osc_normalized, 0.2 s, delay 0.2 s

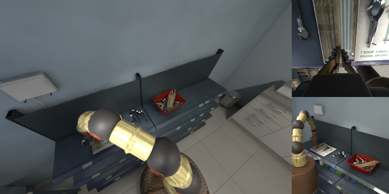R 412 522 62, 0 -3 -100, 28 -96 3, 5. Base. Camera 54 183 956, 65 -14 -75, -20 -98 1

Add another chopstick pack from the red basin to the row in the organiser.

[0.005, -0.006, -0.049, -0.071, -0.006, -0.001, 0.99, 0.000, 0.000, 0.000]
